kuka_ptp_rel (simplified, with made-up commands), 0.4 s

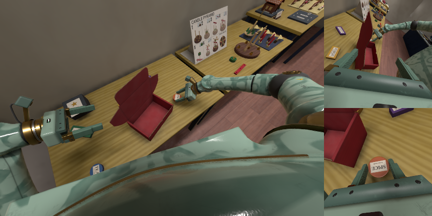R joints 56 54 -92 80 136 -30 109, 483 -247 824, 31 63 -71, 90 -44 0, 59. L joints -2 22 13 135 -124 105 -59, 330 157 1078, 23 -90 -37, -88 -35 30, 110. Torso joints 398. Base. Camera 110 -20 1417, 47 -15 -87, -30 -95 0

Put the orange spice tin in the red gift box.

R: PTP_REL {A1 8.63, A2 5.49, A3 -4.03, A4 13.03, A5 -4.88, A6 -6.71, A7 7.64}
R: GRIP(58.3)
L: PTP_REL {A1 8.74, A2 2.98, A3 -8.88, A4 -14.01, A5 -5.65, A6 -5.17, A7 -4.66}
L: GRIP(104.0)
